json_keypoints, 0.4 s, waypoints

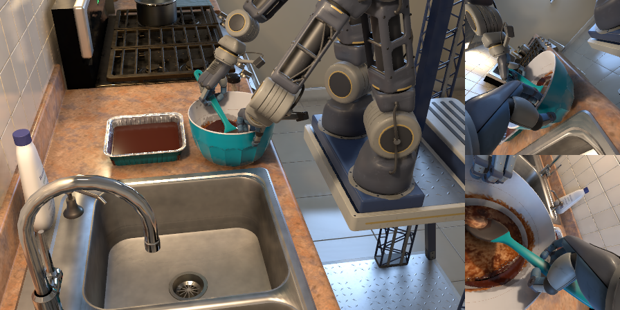R 593 -113 1026, 2 -11 -99, 84 53 -5, 13, tips 14 20 91, 15 54 92, 5 38 53, -9 36 47. L 516 65 1016, 3 -15 -99, -18 97 -15, 14, tips 13 -26 104, 18 -53 105, 3 -52 105, -10 -52 102. Camera 711 1088 1654, -12 -83 -55, -99 14 0
{"right": {"points": [591.2, -99.7, 1145.6, 579.6, -122.2, 1027.1, 607.4, -104.7, 1025.7], "thumb": [13.9, 20.5, 91.3], "index": [14.8, 54.4, 92.2], "middle": [5.3, 37.6, 52.8], "ring": [-8.5, 35.9, 46.5]}, "left": {"points": [512.1, 82.1, 1134.6, 513.2, 81.3, 1013.4, 519.3, 47.9, 1018.5], "thumb": [12.7, -25.5, 104.1], "index": [17.5, -52.5, 105.0], "middle": [3.2, -52.3, 105.0], "ring": [-10.3, -52.0, 101.7]}}

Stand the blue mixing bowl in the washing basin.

{"right": {"points": [591.3, -99.9, 1145.6, 577.8, -123.5, 1027.2, 609.2, -103.7, 1025.5], "thumb": [13.9, 18.5, 90.3], "index": [13.8, 60.3, 91.2], "middle": [5.3, 37.0, 61.0], "ring": [-8.5, 34.0, 54.2]}, "left": {"points": [512.8, 80.7, 1135.0, 513.0, 83.1, 1013.5, 519.7, 45.6, 1018.8], "thumb": [12.7, -23.9, 104.1], "index": [17.5, -55.3, 105.1], "middle": [3.3, -54.8, 105.0], "ring": [-10.3, -55.2, 101.7]}}
